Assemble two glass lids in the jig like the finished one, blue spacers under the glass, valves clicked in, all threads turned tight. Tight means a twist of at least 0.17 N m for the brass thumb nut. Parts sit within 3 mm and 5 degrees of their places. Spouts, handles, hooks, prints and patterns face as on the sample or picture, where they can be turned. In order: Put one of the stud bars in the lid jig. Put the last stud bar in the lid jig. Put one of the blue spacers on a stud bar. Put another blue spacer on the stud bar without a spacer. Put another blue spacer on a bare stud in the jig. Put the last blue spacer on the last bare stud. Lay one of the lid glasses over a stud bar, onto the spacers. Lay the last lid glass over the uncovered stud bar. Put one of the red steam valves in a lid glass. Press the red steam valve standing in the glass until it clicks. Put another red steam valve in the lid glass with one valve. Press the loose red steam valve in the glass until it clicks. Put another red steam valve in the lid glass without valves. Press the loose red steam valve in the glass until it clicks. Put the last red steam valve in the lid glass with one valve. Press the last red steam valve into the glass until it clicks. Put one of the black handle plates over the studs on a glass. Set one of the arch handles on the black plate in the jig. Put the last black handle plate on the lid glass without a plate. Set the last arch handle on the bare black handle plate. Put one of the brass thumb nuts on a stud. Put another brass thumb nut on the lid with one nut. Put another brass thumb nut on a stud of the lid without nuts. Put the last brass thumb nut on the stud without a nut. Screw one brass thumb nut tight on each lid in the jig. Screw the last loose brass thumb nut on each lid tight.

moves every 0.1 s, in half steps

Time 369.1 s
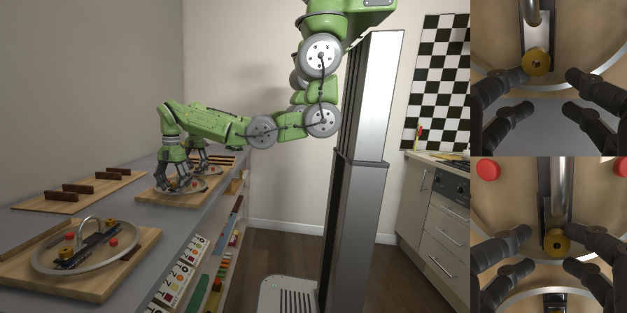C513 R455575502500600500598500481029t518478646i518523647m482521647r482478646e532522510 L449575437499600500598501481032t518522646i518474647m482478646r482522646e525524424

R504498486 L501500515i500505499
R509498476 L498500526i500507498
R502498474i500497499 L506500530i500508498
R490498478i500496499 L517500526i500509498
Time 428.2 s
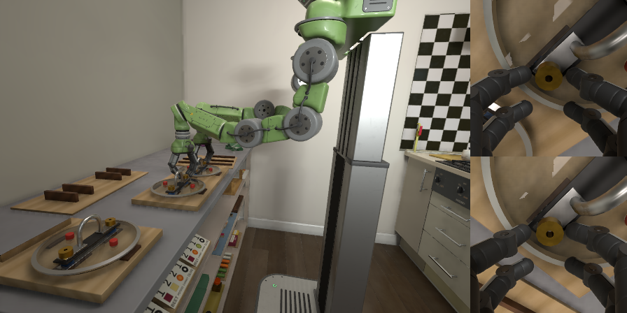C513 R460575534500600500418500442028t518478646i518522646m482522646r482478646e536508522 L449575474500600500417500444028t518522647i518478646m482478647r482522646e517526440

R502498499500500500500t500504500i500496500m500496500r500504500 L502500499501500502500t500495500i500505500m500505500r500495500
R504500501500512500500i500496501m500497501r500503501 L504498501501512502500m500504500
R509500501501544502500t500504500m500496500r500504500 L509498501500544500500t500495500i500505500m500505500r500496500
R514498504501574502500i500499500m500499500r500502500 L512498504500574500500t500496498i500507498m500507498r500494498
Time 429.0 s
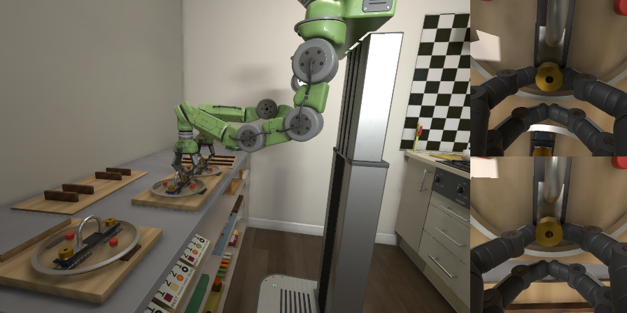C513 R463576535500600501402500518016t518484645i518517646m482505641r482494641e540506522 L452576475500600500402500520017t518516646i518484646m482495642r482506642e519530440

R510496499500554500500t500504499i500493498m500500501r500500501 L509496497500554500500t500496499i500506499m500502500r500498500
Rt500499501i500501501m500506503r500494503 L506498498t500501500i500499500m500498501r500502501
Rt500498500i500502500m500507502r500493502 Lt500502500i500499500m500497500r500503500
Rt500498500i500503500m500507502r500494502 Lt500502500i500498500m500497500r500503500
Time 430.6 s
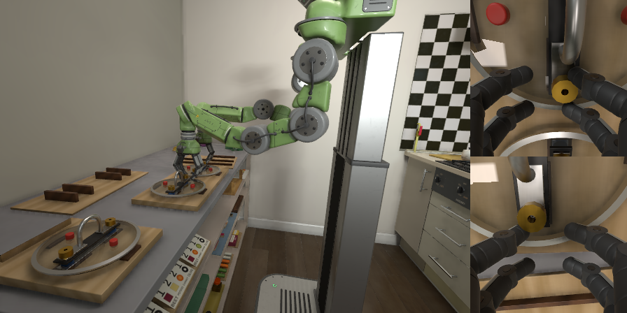C513 R460575538500600501402500519030t518475648i518522646m482521646r482478647e536507523 L455575471500600500402500520030t519524647i518478647m482479647r482521646e522531437

R508498474t501503499 L498500524
R501498472 L505498528
R490498476t501503498 L517498524t499496499
R487498481t501504498 L517500520t499494499
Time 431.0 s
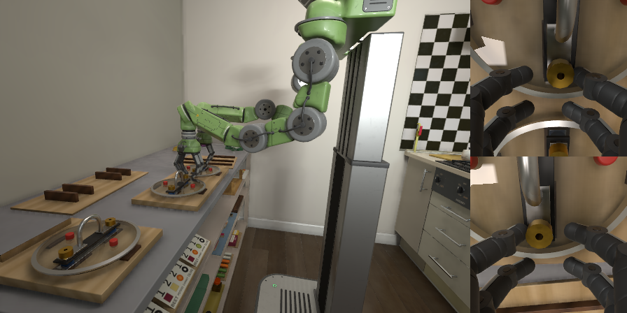C513 R461575534500600501402500518031t518475647i518522646m482522646r482478647e537507521 L455575476500600500402500520033t519527648i518478647m482479647r482521646e521530439

R520498483t500506498 L485500518t500491498
R554496484t500507498 L451500512t500490498
R544498498t500503500 L462496500t500496499
R511500513t500499501 L493496485t500501500
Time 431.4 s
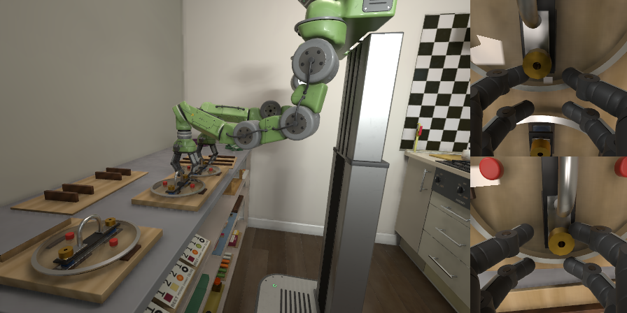C513 R466575531499600501402498519031t519480645i518527647m482522646r482478647e543508520 L450575479501600500402501520029t518519646i518474647m482479647r482521646e516528442

R499502523i500494499 L504498475t500503501i500504499
R505502526499500498500i500493499 L497498473i500505499
R516500522i500493499 L488500477i500505499
R517498518i500493498 L488498483i500506499
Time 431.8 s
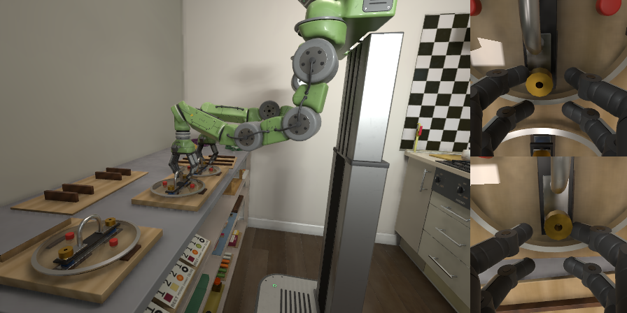C513 R466575536499600500402499519031t519479647i518526648m482522646r482478647e543509522 L449575474501600500402501521030t518521647i518475647m482479647r482521646e517529440

R484498516i500492498 L523498486i500506499
R452500514i500491498 L556498485i500506499
R462498500i500497500 L541498497i500502500
R495498485i500502501 L508498512i500499500
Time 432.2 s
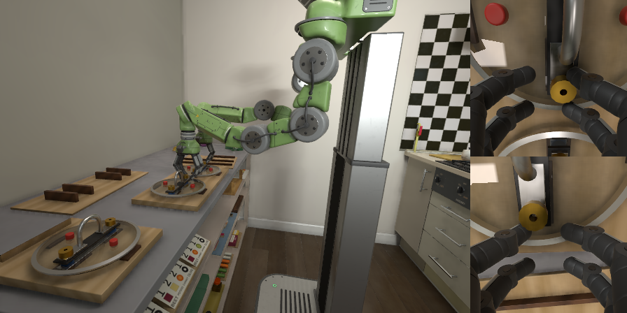C513 R460575538500600500402500519025t519477647i518518646m482522646r482478647e536508523 L455575471500600500402500521027t518524647i518480646m482478647r482521646e522531437

R506498475 L499500523t500498499i500498500
R499498471i500503500 L505500528i500498500
R487498475i500502500 L517500524t500497499
R482498483t500503499 L523500518t500495498
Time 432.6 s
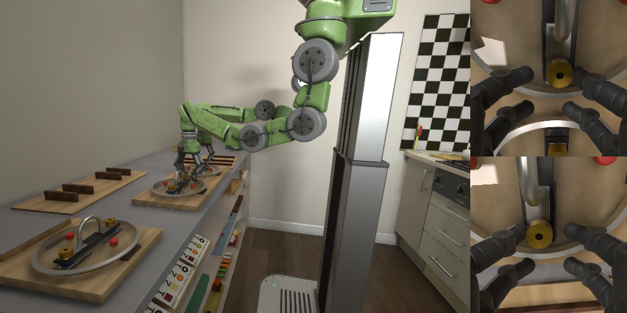C513 R460575533500600501402500519031t519474648i518521646m482522646r482478647e537508522 L455575476500600500402500521033t519527648i518479646m482478647r482521646e521530439

R486498490t500505499 L520500508t500492498
Rt500508498 L511500501t500490498
R497496499t500509498 Lt500489497
Rt499510498 Lt500489497
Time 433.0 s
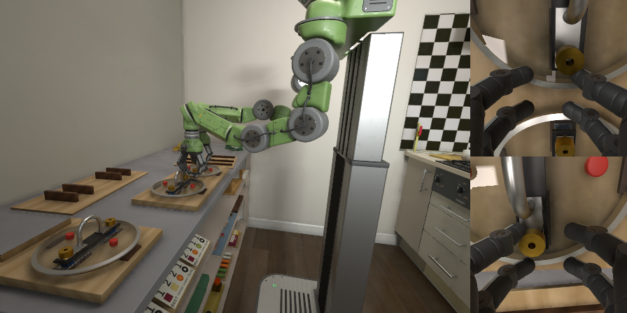C513 R458575532500600500402500519033t519473648i518522646m482522646r482478647e535507521 L458575478500600500402500521031t518526647i518478646m482478647r482521646e523530440

Rt499511497
Lt501490497
R500496500t499510497 L503500495t501491498
R524496496t499510497e522512497 L479500501e498498501
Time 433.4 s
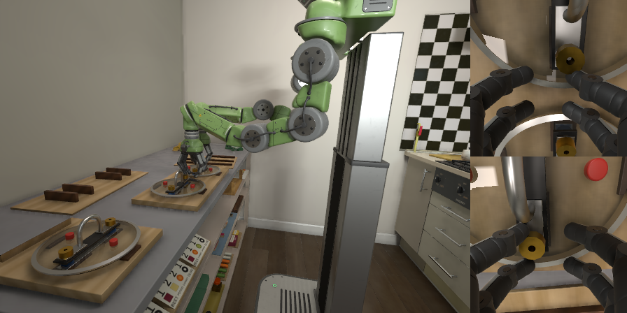C513 R458576532500600500402500519029t519476647i518522646m482522646r482478647e535507521 L458575478500600501402500521028t518522646i518478646m482478647r482521646e522530440

R556496492e520510497 L446500508e452484520
R552498497 L451498500
R518498509t500498501 L485496488t501502500
R501498521t501494502 L505498477t500506501
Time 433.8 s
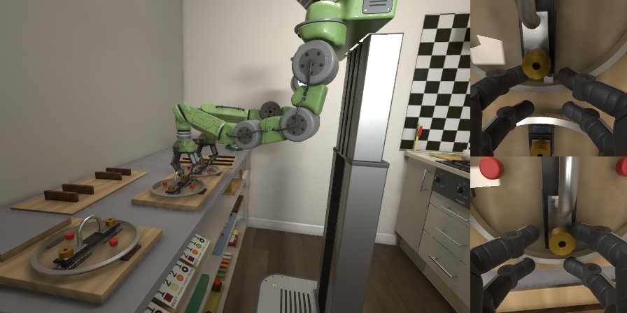C513 R465575532499600500402499519025t518485644i518526647m482522646r482478647e543509520 L450575478501600500402501521024t519515645i518475647m482478647r482521646e516528442

R503500527t501494502i500495499 L501498472t500507502i500504499
R513500525t500496501i500494499 L490498476i500504499
R521500518t500498501 L483498480i500505499
R496498514i500493498 L509498484i500505499
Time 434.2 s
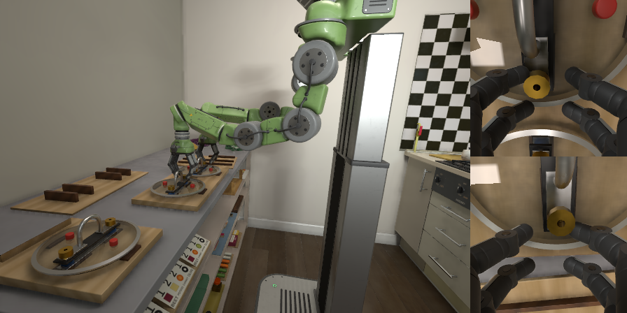C513 R466575536499600500402499519031t518479646i518526647m482522646r482478647e543510522 L449575473501600500402501521031t519522647i518475647m482478647r482521646e516528440

R456500515t500499500i500492498 L549498483i500506499
R456498506 L549500494
R486496490i500501500 L516500509i500499500
R505498477i500502501 L501500521
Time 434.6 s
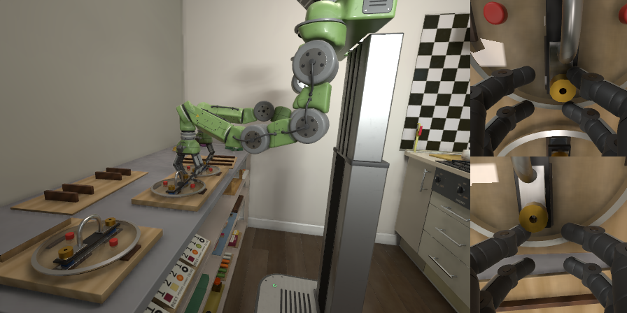C513 R461575538500600500402500519026t518477647i518519646m482522646r482478647e537509523 L455575472500600500402500521027t519523647i518480646m482478647r482521646e522530438

R503498472i500503501 L505500526
R491498473t501502500 L515500525t499498499
R482498479 L521500518t499495498
R509498482t501505499 L495500516t499493498
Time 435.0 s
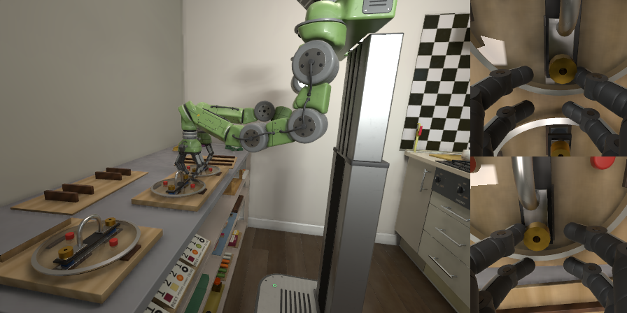C513 R459575533500600501402500519033t519473648i518522647m482522646r482478647e536509521 L456575477500600500402500521034t518528648i518478646m482478647r482521646e522530440

R549498483t500507498 L455500515t500491498
R549498494 L455498505t500494499
R516498509t499500500 L489496491t500500501
R501500521i500496499 L505498477t500502501
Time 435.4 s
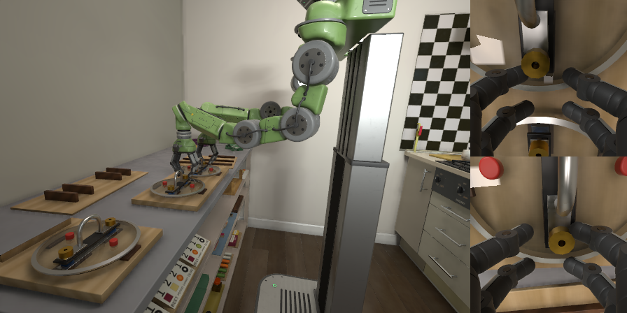C513 R465575532499600500402499519031t519479646i518527648m482522646r482478647e543509520 L450575478501600500402501521029t518520646i518474647m482478647r482521646e516527442

R503500527i500494499 L501500470i500505499
R512500523t500499500i500494498 L491500473
R521500518i500493498 L485498480i500506499
R494500515i500492498 L511498484
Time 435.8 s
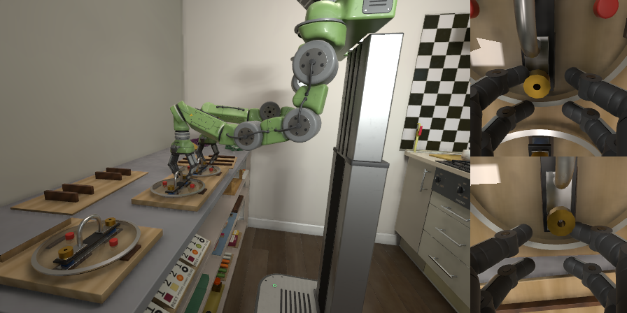C513 R467575536499600500402499519032t518478646i518527647m482522646r482478647e544510522 L449575473501600500402501521031t518522647i518475647m482478647r482521646e516528440

R455500515i500491498 L549498483i500507499
R455496505 L548500492i500503499
R488496489i500501500 L515498508i500499500
R505498477i500503501 L501500521
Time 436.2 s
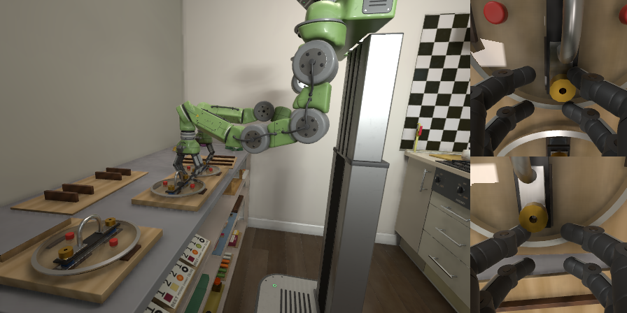C513 R461575538500600500402500519025t518477646i518519646m482522646r482478647e537509523 L455575472500600500402500521027t518523647i518480646m482478647r482521646e522530438

R502498474 L505500528t500498499i500498501
R491498473t501502500 L513498525
R482498479 L521500518t500495498
R507498483t501505499 L496500514t500493498
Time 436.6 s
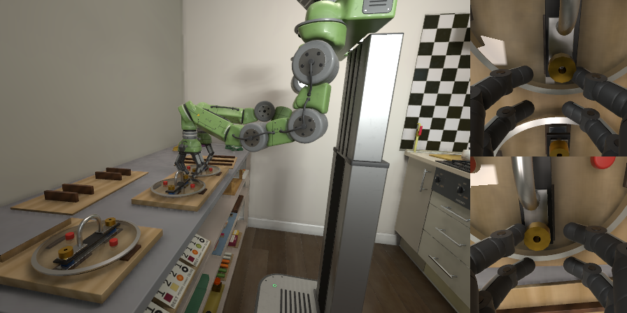C513 R460575533500600501402500519032t518473648i518521646m482522646r482478647e536509521 L456575477500600500402500521033t519528648i518478647m482478647r482521646e522529440

R547498482t500507499 L456502513t500491498
R548498492t500505499 L455498505t500494499
R518498509t499500500 L488496489t500500501
R501500521t500499500 L505498477t500502501i500503499
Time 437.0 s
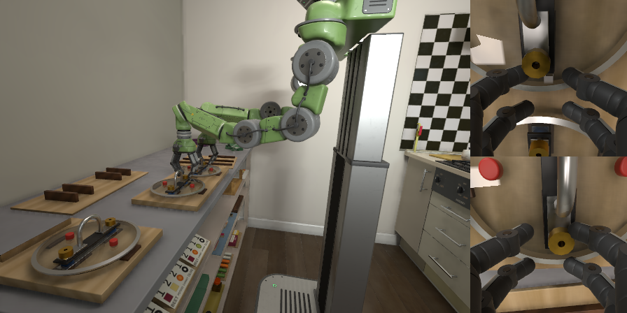C513 R466575531499600500402499519029t519480646i518525647m482522646r482478647e543510520 L450575479501600500402501521029t519519646i518474648m482478647r482521646e516527442

R503500527t500498500i500496499 L501500472i500504498
R513500525i500495499 L491498473t500502500i500504498
R522500520i500494498 L485498480i500505498
R495498516i500493498 L509498484i500506499
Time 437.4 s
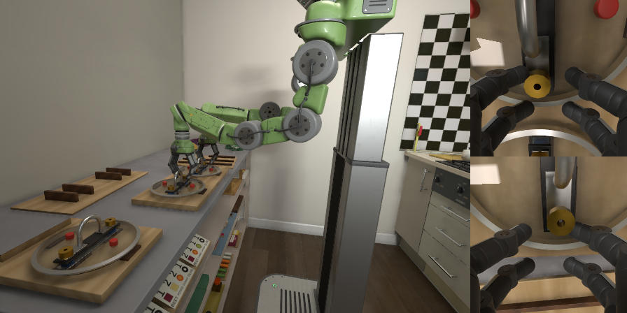C513 R467575537499600500402499519032t519478646i518526647m482522646r482478647e544510522 L449575473501600500402501521032t519522647i518474647m482478647r482521646e516528439

R455500515i500492498 L549498483
R455498505i500496499 L548500492
R487498487i500501501 L515500508i500499500
R505498477t500501500 L499500522
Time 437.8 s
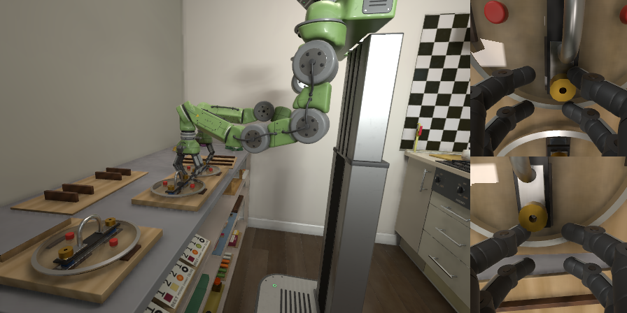C513 R461575538500600500402500519027t518477647i518520646m482522646r482478647e537509523 L455575472500600500402500521027t519523647i518480646m482478647r482521646e522530437

R501498472i500502501 L505500526
R491498473 L515498525t499497499
R482498479t500504499i500501500 L523500518
R483496487 L520500510t499493498
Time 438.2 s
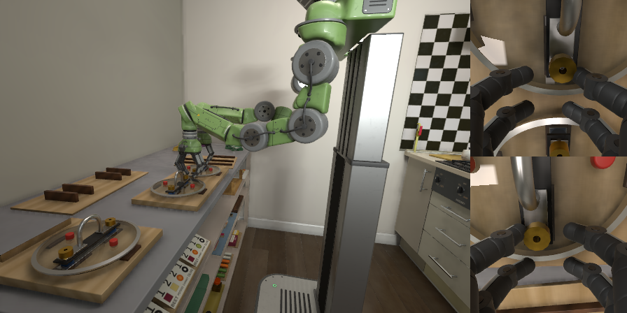C513 R460576533500600501402500519032t518473648i518521647m482522646r482478647e536509521 L456575477500600500402500521034t518528648i518478646m482478647r482521646e522529439

Rt500508498 Lt500491498
Rt500510498 Lt501489498
Rt500511498 Lt501490498
Rt500511497 Lt501490498
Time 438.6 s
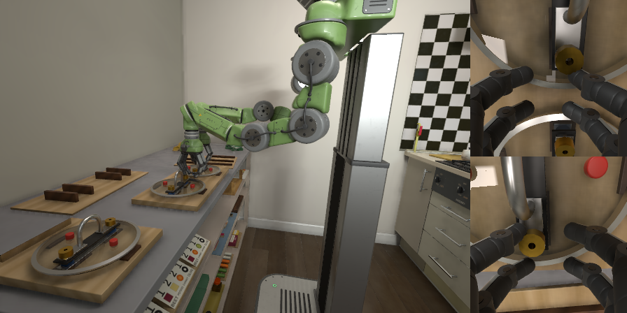C513 R458575532500600500402500519031t519474648i518522647m482522646r482478647e535509521 L457575478500600501402500521030t518524647i518478646m482478647r482521646e523529440

Rt500510497
Rt499510497
R512496498t499510497 L491500497
R544496494 L459502503
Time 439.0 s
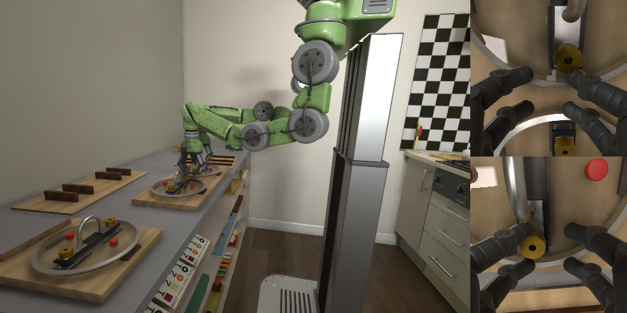C513 R459576532500600500402500519027t519479646i518522647m482522646r482478647e536509521 L457575478501600501402500521025t518520646i518478646m482478647r482521646e522529440

R557498493 L446500503t502495498
R531498504t499500500 L473496494t501501499
R504500518t500494502 L501498483t500505501i500501500
R500500525t500493502i500496499 L504500473t499506502
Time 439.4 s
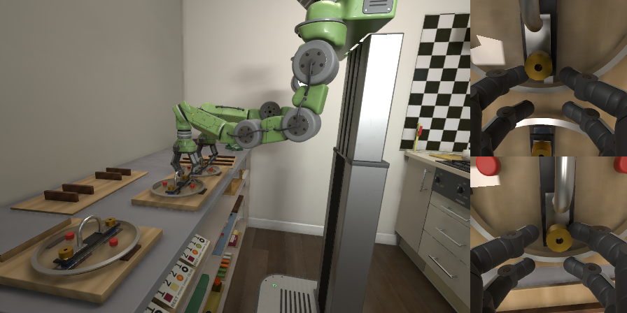C513 R465575533499600500402499519026t518483645i518526647m482522646r482478647e542509521 L451575477501600500402501521026t519517645i518475647m482478647r482521646e517527441

R508500525i500495499 L495500472i500504500
R519500519 L484498478t500502501
R509498514i500494498 L494496483t500501500i500506499
R471498514i500493498 L535498484
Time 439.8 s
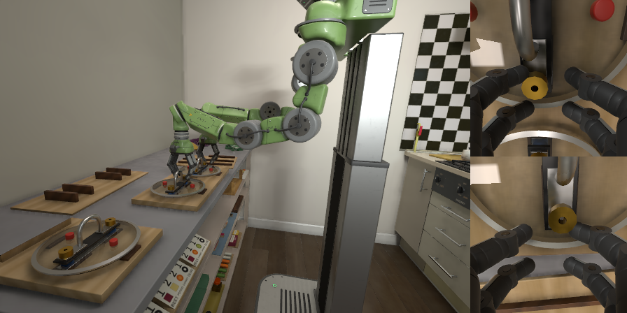C513 R467575537500600500402500519030t518478646i518525647m482522646r482478647e543510522 L449575473501600500402501521030t518521647i518475647m482478647r482521646e517528439

R451498510i500493498 L555500488i500506498
R472496497i500499500 L530500502i500501500
R500498481i500502501 L503500516i500498500
R506500473 L500498525
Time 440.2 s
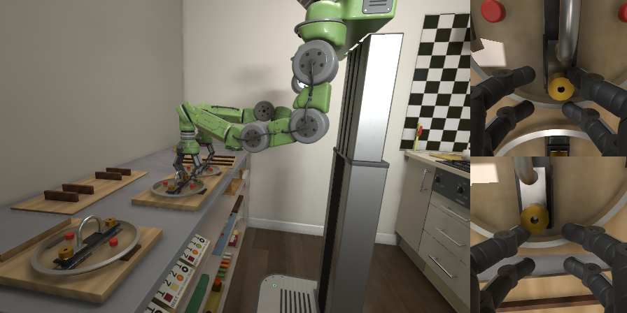C513 R461575537500600501402500519027t518477647i518520646m482522646r482478647e537509523 L454575473500600500402500521028t519524647i518480646m482478647r482521646e522529438

R497498472t501501500 L511500526
R485498475 L520500523t499496499
R494498481t501504499 L510500518
R532498483t501506499 L472500516t500491498
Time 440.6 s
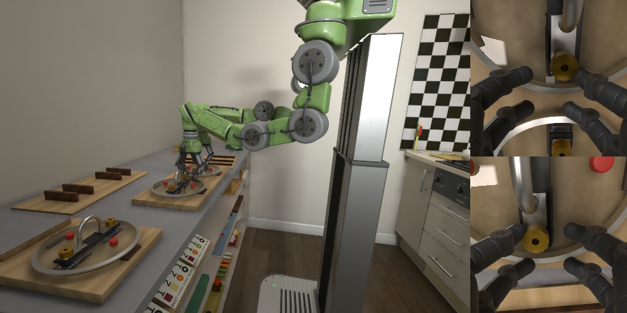C513 R460576533500600501402500519032t519473648i518521647m482522646r482478647e536509521 L456575477500600500402500521034t518528648i518478646m482478647r482521646e522529440

R553496488t500507499 L451500510t500492498
R532498502t500502500 L473498496t500498500
R503500516t499499500 L501498483501500502500t500502500i500502500
R499500523 L504500473t500503501i500506499
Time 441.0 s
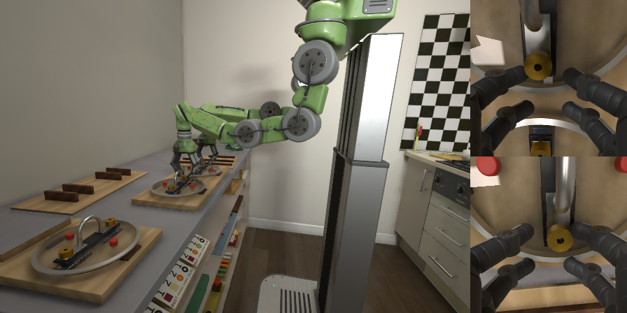C513 R465575533499600500402499519031t519479647i518526648m482522646r482478647e542509521 L450576477501600500402501521030t518520646i518475647m482478647r482521646e517527441

R508500525i500494499 L495498472
R518500521i500494498 L486498477i500505499
R508498516i500493498 L497498484i500506499
R471498514i500492498 L535498484i500507499
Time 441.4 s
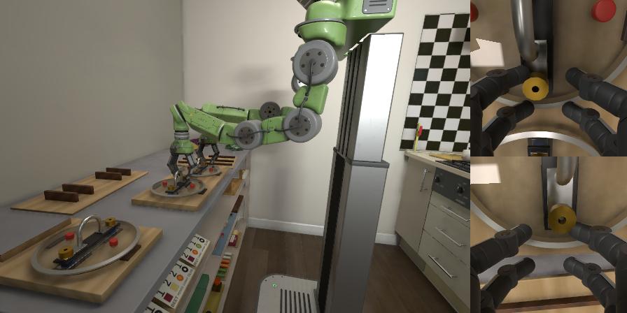C513 R467575537500600500402499519030t518478647i518525647m482522646r482478647e543510522 L449575473500600500402500521030t518522647i518476647m482478647r482521646e517528439

R451498510i500493498 L553498488
R472498497i500499500 L530500502i500501500
R500498481i500502501 L504500518i500498500
R506498473i500503501 L500500525t500498499i500497500
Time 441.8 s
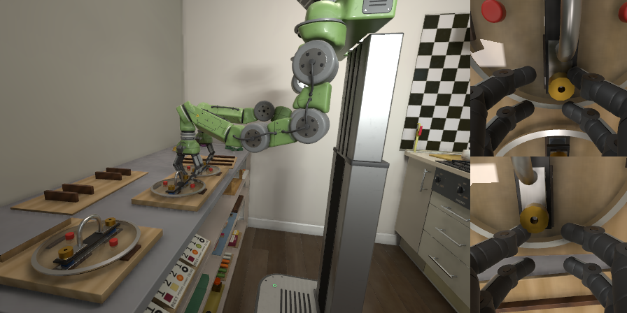C513 R461576537500600501402500519026t518477647i518519646m482522646r482478647e537509523 L455575473500600500402500521027t518524647i518481646m482478647r482521646e522529438

R497498472t501501500 L509500527t500497499
R485498475t501503499 L520500521
R494498481 L510500516t500494499
R532498483t501507498 L472500516t500492498
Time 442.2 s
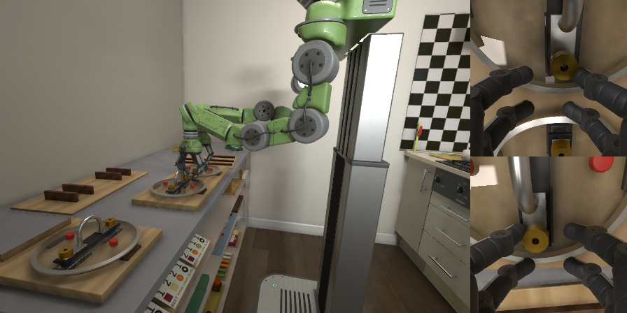C513 R460576532500600500402500519031t519474647i518521646m482522646r482478647e536509521 L456575477500600500402500521032t518526647i518478646m482478647r482521646e522529440

R553498488t501507499 L451500510t500492498
R532500502t500502500 L473496496t500498499
R503500516t499499501 L500498481t500502501i500502500
R500500525i500495499 L504500473i500505499
